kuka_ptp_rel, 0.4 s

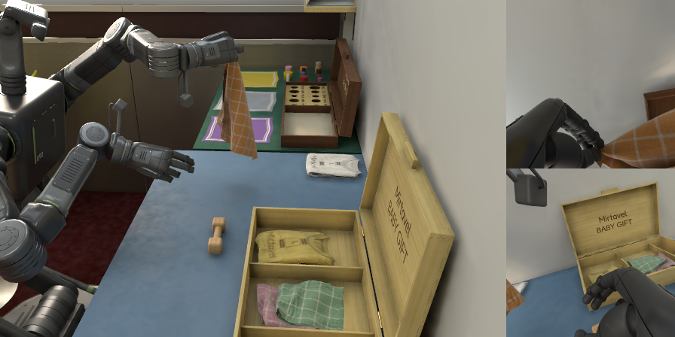R joints 76 51 -56 135 -149 80 -61, 520 -121 991, 48 62 -62, 84 -51 15, 34, tips 15 22 124, 24 71 126, 6 71 126, -10 40 66, -21 39 59. L joints 136 -9 -112 56 46 -103 22, 631 73 1217, 17 95 -25, -96 10 -28, 0, tips 13 -40 125, 24 -49 125, 6 -52 125, -10 -43 55, -22 -42 51. Torso joints 182. Base. Camera 796 -1199 1561, -8 88 -47, 100 8 -1

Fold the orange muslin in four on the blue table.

; hold
